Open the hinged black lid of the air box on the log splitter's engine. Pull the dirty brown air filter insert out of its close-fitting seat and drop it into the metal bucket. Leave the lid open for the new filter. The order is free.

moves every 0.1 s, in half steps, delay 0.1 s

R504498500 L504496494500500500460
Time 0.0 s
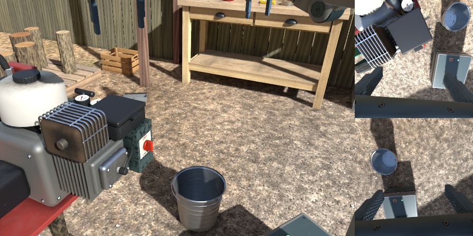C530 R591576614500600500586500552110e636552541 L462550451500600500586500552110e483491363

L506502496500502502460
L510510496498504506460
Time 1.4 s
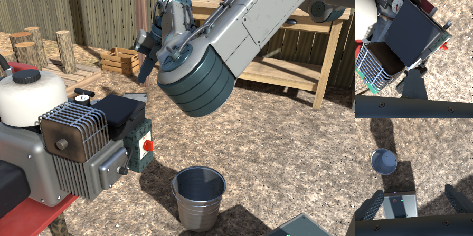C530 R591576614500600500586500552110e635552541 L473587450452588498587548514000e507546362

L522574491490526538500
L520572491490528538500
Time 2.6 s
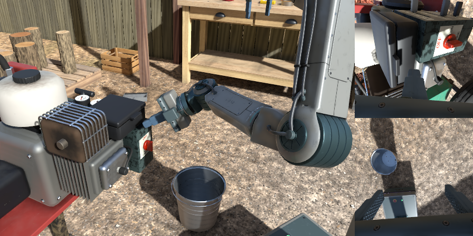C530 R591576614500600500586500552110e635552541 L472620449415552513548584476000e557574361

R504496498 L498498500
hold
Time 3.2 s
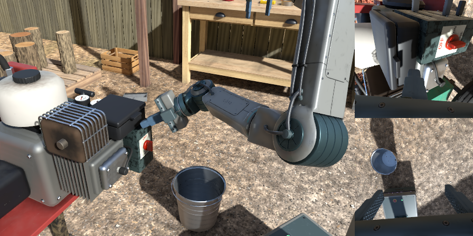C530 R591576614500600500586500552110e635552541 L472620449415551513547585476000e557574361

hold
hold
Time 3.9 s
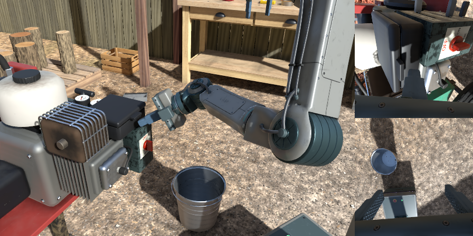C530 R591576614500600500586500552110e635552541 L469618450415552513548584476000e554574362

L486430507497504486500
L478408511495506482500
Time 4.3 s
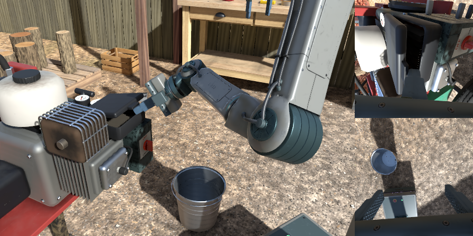C530 R592575614500600500586500552110e635552541 L466605452421560515555579473000e539567359

L451398526493506474500
L441404532493506474500
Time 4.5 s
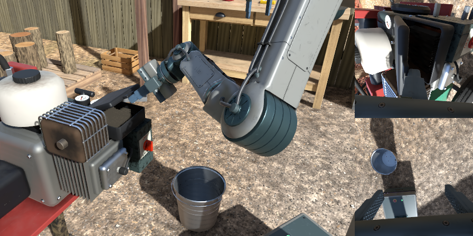C530 R591575614500600500586500552110e635552541 L463599454425565515559575470000e532563358

L433414535493506474500
L426424539493506474500
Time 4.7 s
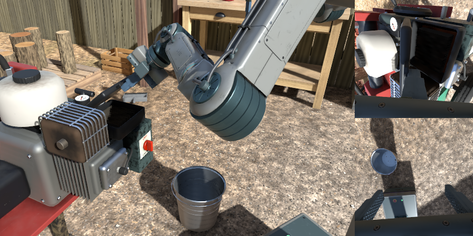C530 R591576614500600500586500552110e635552541 L456590457432572515565568467000e514552361

L422436539495506474500
L425452537495504476500
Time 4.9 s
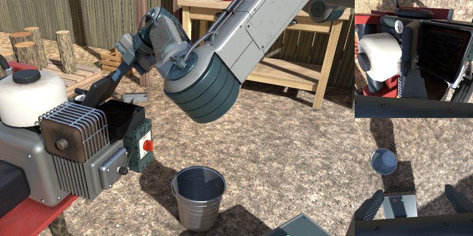C530 R591576614500600500586500552110e635552541 L451585460436576514569564465000e509549363

L433464535497504478500
L445478528497504482500
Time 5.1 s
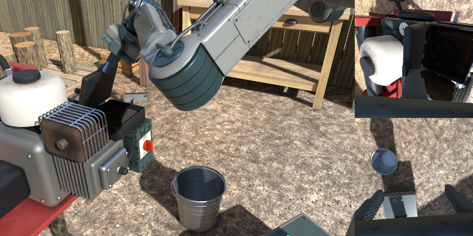C530 R591576614500600500586500552110e635552541 L444582463442581514573558463000e503546368

L457484524498502488500
L471490515498502492500
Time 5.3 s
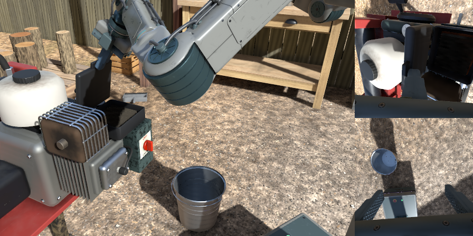C530 R591576614500600500586500552110e635552541 L439580466447584514575554462000e500546373

L482492511
hold
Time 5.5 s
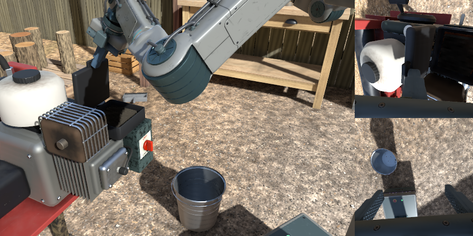C530 R591576614500600500586500552110e635552541 L437580467449585513577551461000e499548376

hold
L502498498500500500500
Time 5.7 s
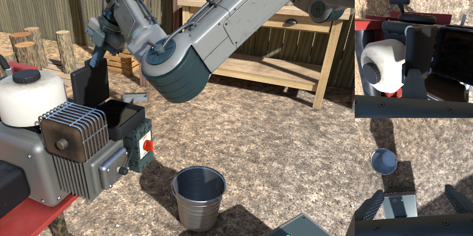C530 R591576614500600500586500552110e635552541 L436579468450585513577551461000e499548378

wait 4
L504494500
L504494498
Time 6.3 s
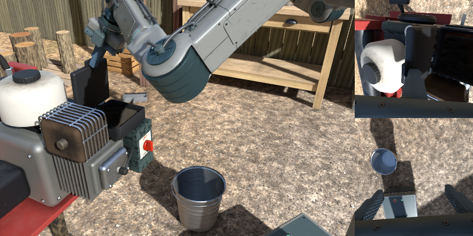C530 R591576614500600500586500552110e635552541 L436579468450585513577551461000e499548378

hold
hold
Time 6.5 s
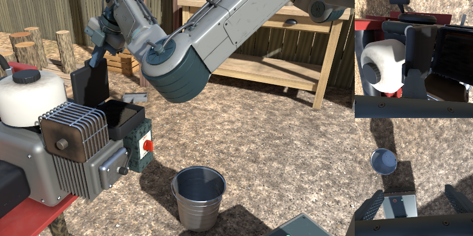C530 R591576614500600500586500552110e635552541 L436579468450585513577551461000e499548378

hold
L512500496500500494500
L524506489498500488500
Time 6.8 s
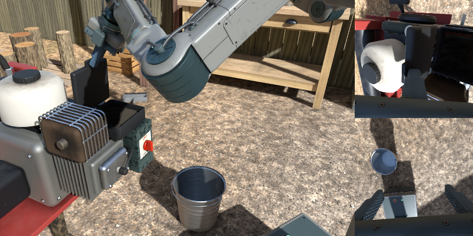C530 R591576614500600500586500552110e635552541 L436579468450585513577551461000e499548378

L545518480493502478500
L561532472491502468540
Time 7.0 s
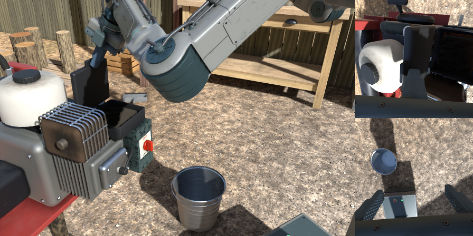C530 R591576614500600500586500552110e635552541 L437580467452587513578549461000e498547377

L565550469490502462540
L561568470488502458540
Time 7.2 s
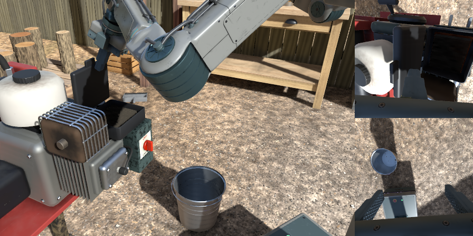C530 R591576614500600500586500552110e635552541 L442582465459591511581542459000e498546376

L545590478488502458540
L529604487490502460540
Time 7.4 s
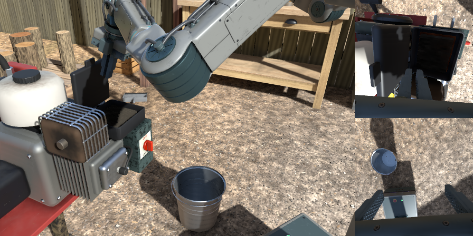C530 R591575614500600500586500552110e635552541 L447588462470595508585530458018e499547375

L514608495491502464540
L504602500493502472540
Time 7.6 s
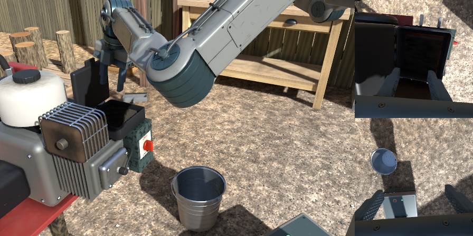C530 R591575614500600500586500552110e635552541 L450596461482598505588518456059e501551378

L500578502495502480526
L500554502498502488500
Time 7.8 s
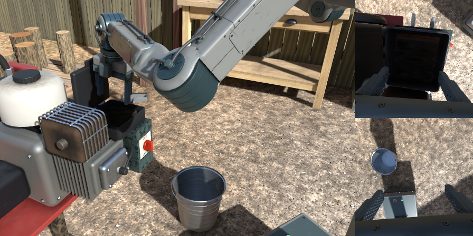C530 R591576614500600500586500552110e635552541 L450606461492600503589508456099e504556383

L500526500498500494500
hold
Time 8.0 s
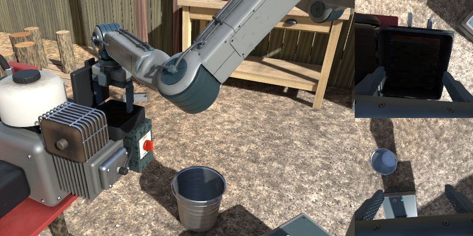C530 R591576614500600500586500552110e635552541 L450613461497600502589503455105e506559387

hold
hold
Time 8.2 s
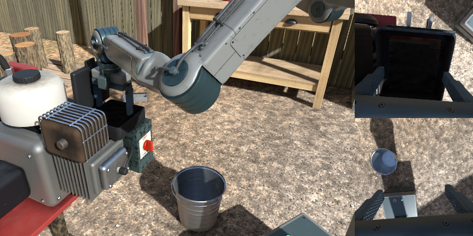C530 R591575614500600500586500552110e635552541 L449613461498600501589502455105e506559388

hold
L502500500
L502504500
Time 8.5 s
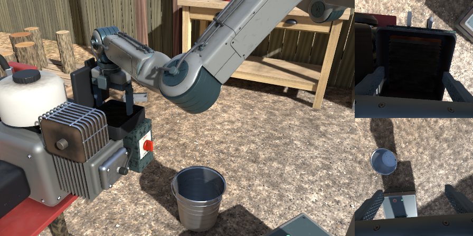C530 R591576614500600500586500552110e635552541 L449613461498600501589503455105e506559388

L502508500
L502508498
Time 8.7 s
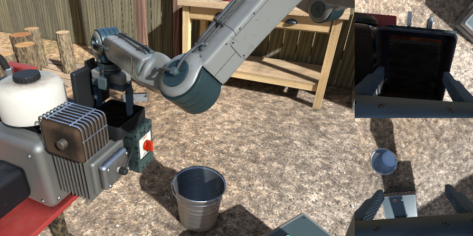C530 R591576614500600500586500552110e635552541 L449614461498600501589503455105e506560388

L502510498
L502510498
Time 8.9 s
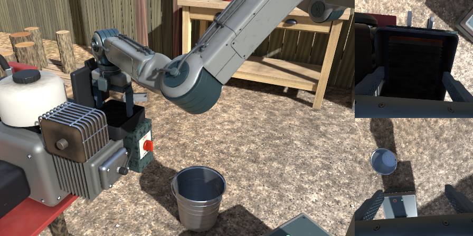C530 R591576614500600500586500552110e635552541 L449615461498600501589503455105e506560389

L504512498
L504510498
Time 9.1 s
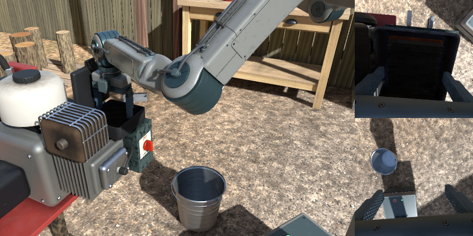C530 R591576614500600500586500552110e635552541 L449617461498600501589503455105e507561389

L504512498
L502512498
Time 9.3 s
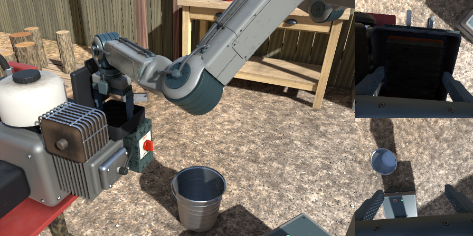C530 R591576614500600500586500552110e635552541 L449618461498600501589503455105e507561389

L502512500
L502510500
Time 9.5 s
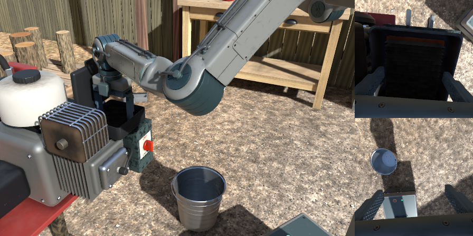C530 R591576614500600500586500552110e635552541 L449619461498600501589503455105e507561389

L502510500
L502508498
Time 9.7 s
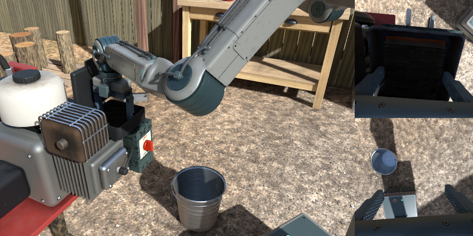C530 R591576614500600500586500552110e635552541 L449621461498600501589503455105e508562390

hold
hold
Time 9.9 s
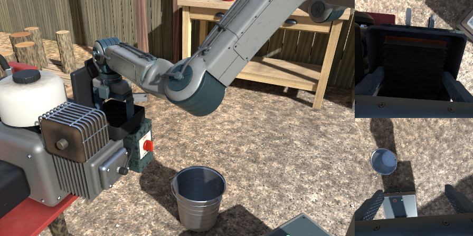C530 R591576614500600500586500552110e635552541 L449621461498600501589503455105e508562390

hold
L502498500500500500482
hold
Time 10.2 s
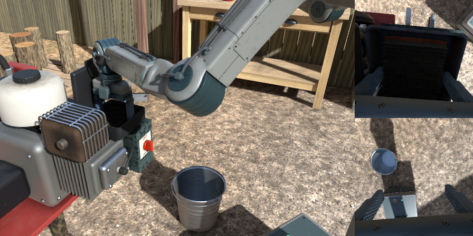C530 R591576614500600500586500552110e635552541 L449622461498600501589503455105e508562390

hold
hold
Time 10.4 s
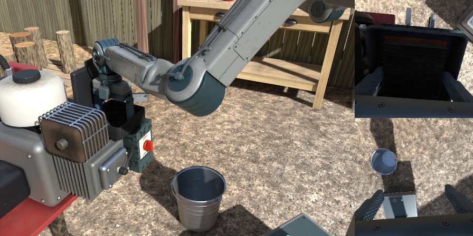C530 R591576614500600500586500552110e635552541 L449622461498600501589503455098e508562390

L504496498
hold
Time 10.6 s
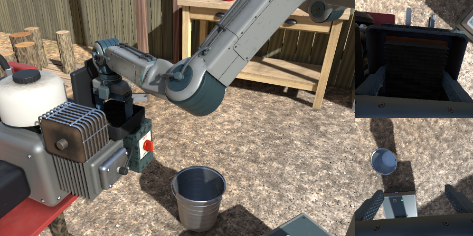C530 R591576614500600500586500552110e635552541 L449622461498600501589502455097e508562390

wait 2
L502482500
L502468500
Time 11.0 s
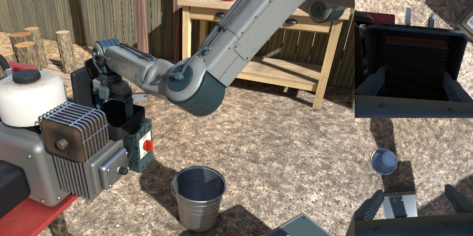C530 R591576614500600500586500552110e635552541 L449622461498600501589502455097e508562390

L504444500
L506428500
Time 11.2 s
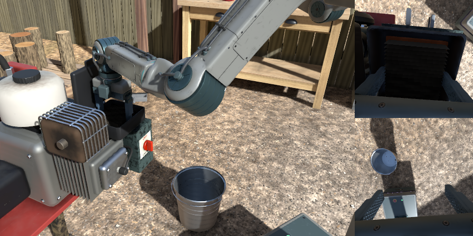C530 R591576614500600500586500552110e635552541 L449620461498600501589503455097e508562390

L506414502
L510412508
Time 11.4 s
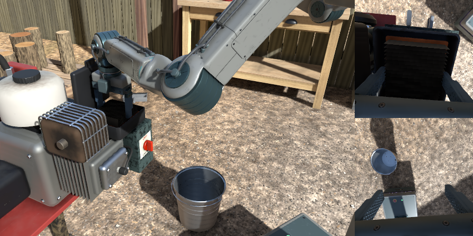C530 R591576614500600500586500552110e635552541 L449615461498600501589503455097e506560388

L523420533502500498500
L540436560504500496500
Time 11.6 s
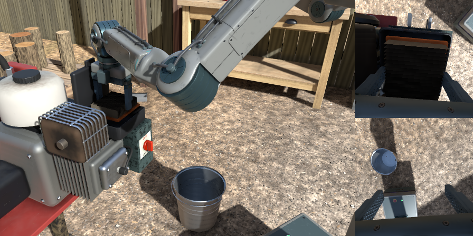C530 R591575614500600500586500552110e635552541 L450607461498600501589503455097e504557387

L558460592506502494500
L569482611506502492500
